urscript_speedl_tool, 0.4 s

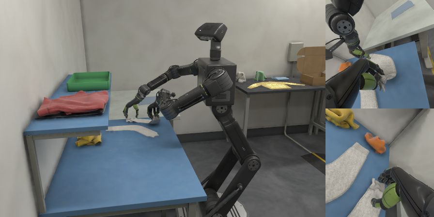R -240 710 1971, -1 100 1, -100 -1 1, 57, tips 15 11 124, 21 83 126, 4 83 125, -13 84 122, -28 86 109. L -59 688 1875, -2 100 2, 67 2 -74, 0, tips 15 -59 116, 26 -56 124, 2 -58 125, -12 -54 122, -27 -55 109. Base. Camera 1574, 0 31 95, 100 1 0

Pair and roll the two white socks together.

speedl(in_tool([-0.013, -0.015, 0.024, -0.01, -0.01, 0.10]), a=5) # right
rq_move(74) # right
set_thumb([0.000, -0.012, 0.000]) # right
set_index([0.000, 0.010, 0.000]) # right
set_middle([0.000, 0.011, 0.000]) # right
set_ring([0.000, 0.010, 0.000]) # right
set_little([0.000, 0.011, -0.003]) # right
speedl(in_tool([0.000, 0.000, 0.000, 0.00, 0.00, 0.00]), a=5) # left
rq_move(255) # left
set_thumb([0.000, 0.000, 0.000]) # left
set_index([0.000, 0.000, 0.000]) # left
set_middle([0.000, 0.000, 0.000]) # left
set_ring([0.000, 0.000, 0.000]) # left
set_little([0.000, 0.000, 0.000]) # left
set_base([0.000, 0.000, 0.000])
